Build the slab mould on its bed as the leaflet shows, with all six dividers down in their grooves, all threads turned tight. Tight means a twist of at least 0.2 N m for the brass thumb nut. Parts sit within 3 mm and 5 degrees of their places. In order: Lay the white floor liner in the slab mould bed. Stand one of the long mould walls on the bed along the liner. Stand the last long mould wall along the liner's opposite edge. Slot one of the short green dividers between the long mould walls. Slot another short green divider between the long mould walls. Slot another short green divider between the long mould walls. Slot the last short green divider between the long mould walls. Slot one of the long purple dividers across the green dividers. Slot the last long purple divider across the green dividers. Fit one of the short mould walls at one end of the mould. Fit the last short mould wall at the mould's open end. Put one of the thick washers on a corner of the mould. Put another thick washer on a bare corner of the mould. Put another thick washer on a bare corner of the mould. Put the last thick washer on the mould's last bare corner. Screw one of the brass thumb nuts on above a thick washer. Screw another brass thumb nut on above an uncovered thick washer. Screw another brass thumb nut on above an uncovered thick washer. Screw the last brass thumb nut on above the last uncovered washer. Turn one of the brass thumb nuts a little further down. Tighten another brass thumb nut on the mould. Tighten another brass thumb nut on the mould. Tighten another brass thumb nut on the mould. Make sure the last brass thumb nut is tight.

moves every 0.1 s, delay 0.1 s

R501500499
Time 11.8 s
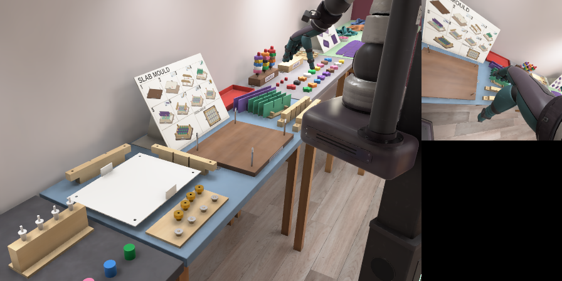C526 R574587585500600500439500579096t515488623i521606624m504606625r487607622l472604602e613477502

B505498500
B516493500
B531487500
R499501505 B542482500
B547480499
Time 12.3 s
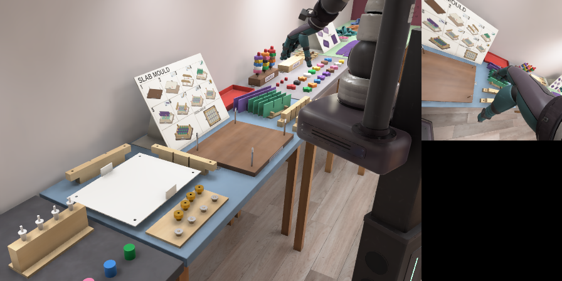C526 R571587596500600500439500579096t515488623i521606624m504606625r487607622l472604602e610477515

B544482499
B534486500
B518492500
hold
hold
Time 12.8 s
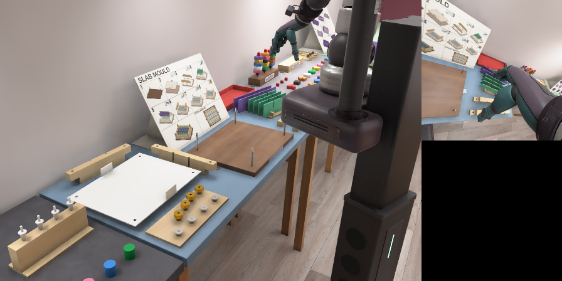C526 R568587613500600500439500579096t515488623i521606624m504606625r487607622l472604602e606476529

hold
hold
R499501502
hold
hold
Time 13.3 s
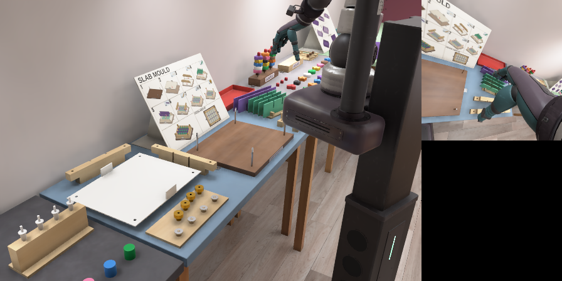C526 R568587612500600500439500579096t515488623i521606624m504606625r487607622l472604602e606477530

hold
R488505492500499500500t500511501i500489501m500488500r500488500l500491504
R474510484500498500500
R459516475500497500500t500513501i500487501m500488500r500489500l500493504
R451519470500496500500t500512500i500489500m500488500r500489500l501494503
R446521468500496500500t500513500i500488500m500488500r500488500l501483503
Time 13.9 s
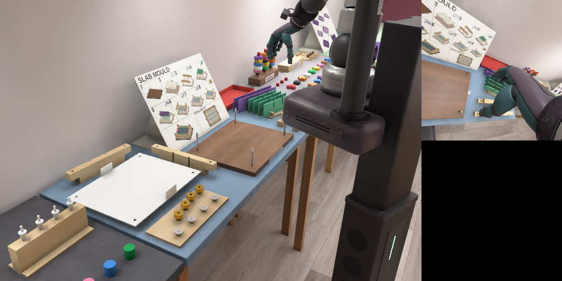C526 R558591606500600500437500578078t515500624i521593626m504594625r488594622l472596606e603477532

R445522467500496500500t500512500i500490500m500488500r500488500l501482502
R445522467500496500500t500511500i500489500m500488500r500488500l500488501
R445522467500495501500t500510500i500488500m500488500r500488500l500490500
R445521467500495501500t500509500i500488500m500488500r500488500l500490500
R445521466500495500500t500509500m500489500r500489500
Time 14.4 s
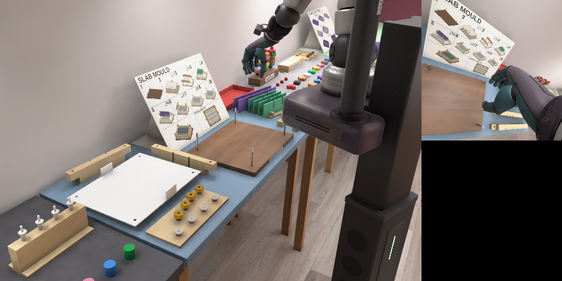C526 R531602590500600499432500573038t515519624i521572626m504572625r488573622l473572610e590478539

R445521466501496500500t500509500i500494500m500495500r500495500e457510515
R445522466501496500500t500502499i500496499r500496500e457512516
R446522466500496500500t501512497i500490498m500496499
R446521467500495500500t500503499i500497499m500498499
R446521467500495500500t501511498i500495499m500496499
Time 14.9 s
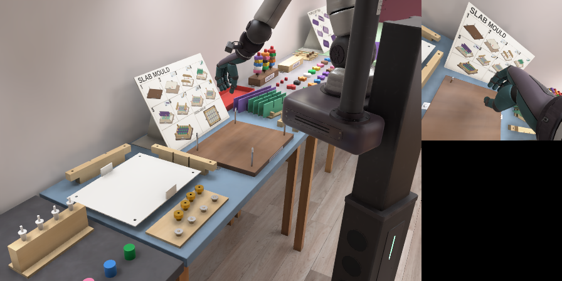C526 R509611577501600500428501569019t515530623i521563625m504565625r488566622l473568609e570484544

R446521467500496501500t499497501i500504501m500501500
R446521467500496501500t500501500i500499500m500499500
R446521467500496501500t499494502i500504501m500502501e456525503
R446521467500496501500e456526500
R447521467500496500500t500497501e457528497
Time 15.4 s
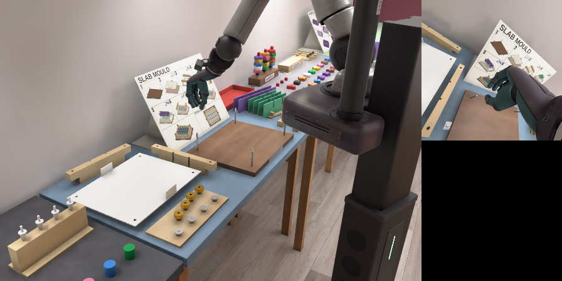C526 R482622561500600500423500564021t515529624i521564625m504565625r488566622l473568609e550494545

R447521467500495500500
R447521467501495501500
R446521467501496501500
R446521467500496501500
R446521467500496501500
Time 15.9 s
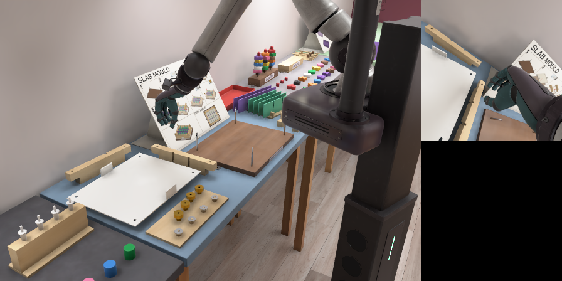C526 R458632546501600500419500558022t515528624i521565625m504565625r488566622l473568609e531507541

R447521468500496501500
R447521468500496501500
R446521468500495501500
R446521468500495501500
R448520468500496501500
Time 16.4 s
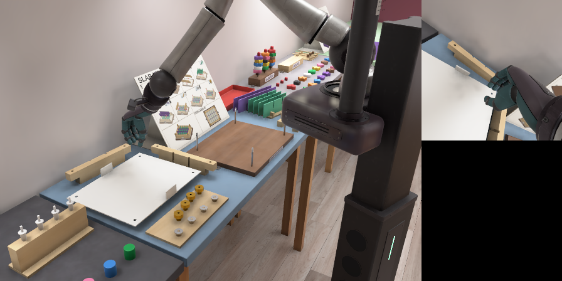C526 R434642531500600500415500553023t515528624i521565625m504565625r488566622l473568609e517525535

R455517473500497500500
R464513478500497501500
R479507487500498501500
R491503494
hold
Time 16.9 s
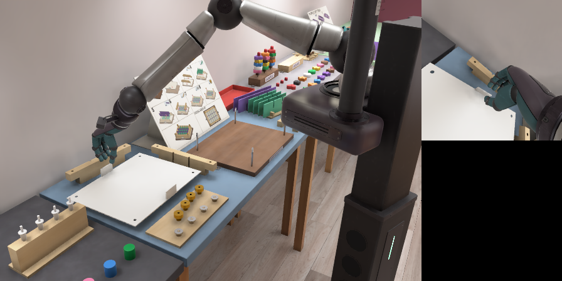C526 R419648522501600500413500549023t515528624i521565625m504565625r488566622l473568609e511540531

hold
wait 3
R502498500
R503497500
hold
hold
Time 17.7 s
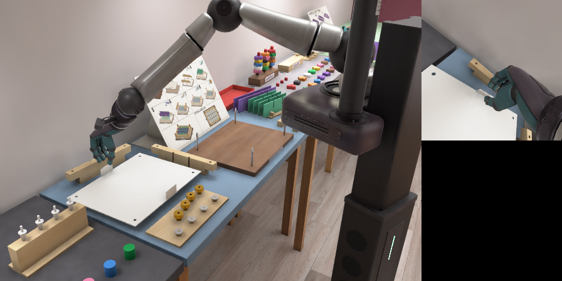C526 R419647522500600500413500549023t515528624i521565625m504565625r488566622l473568609e511539531

hold
R502505501
R502511501501500500500
R502516501
R501516500
